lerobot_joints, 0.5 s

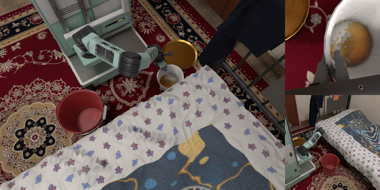R joints -11 69 57 122 61 -51 66, 506 286 159, 27 31 -91, 95 -22 21, 10. Torso joints 28. Camera 1024 -233 1364, -33 21 -92, 53 85 0
{"j1.pos": -10.7, "j2.pos": 68.9, "j3.pos": 57.4, "j4.pos": 122.4, "j5.pos": 61.4, "j6.pos": -50.7, "j7.pos": 66.4, "grip.pos": 9, "t1.pos": 27.8}

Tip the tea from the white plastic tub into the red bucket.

{"j1.pos": -10.8, "j2.pos": 68.8, "j3.pos": 57.4, "j4.pos": 122.5, "j5.pos": 61.3, "j6.pos": -51.0, "j7.pos": 66.5, "grip.pos": 0, "t1.pos": 27.9}
